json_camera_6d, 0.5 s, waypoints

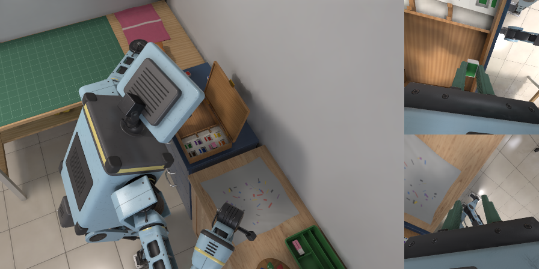R 90 378 1276, 0 56 83, -26 80 -54, 40. L -114 -68 1690, -1 56 83, -91 34 -24, 21. Base. Camera 1445, 1 -56 -83
{"right": {"position": [0.090, 0.378, 1.276], "rotation": [0.965, 0.220, -0.144, -0.263, 0.801, -0.538], "gripper": 0.040}, "left": {"position": [-0.114, -0.068, 1.690], "rotation": [0.413, 0.759, -0.503, -0.911, 0.338, -0.236], "gripper": 0.021}, "base": [0.000, 0.000, 0.000]}

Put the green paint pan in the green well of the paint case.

{"right": {"position": [0.090, 0.378, 1.276], "rotation": [0.965, 0.220, -0.143, -0.262, 0.802, -0.537], "gripper": 0.040}, "left": {"position": [-0.065, 0.019, 1.643], "rotation": [0.412, 0.757, -0.507, -0.911, 0.338, -0.235], "gripper": 0.000}, "base": [0.000, 0.000, 0.000]}
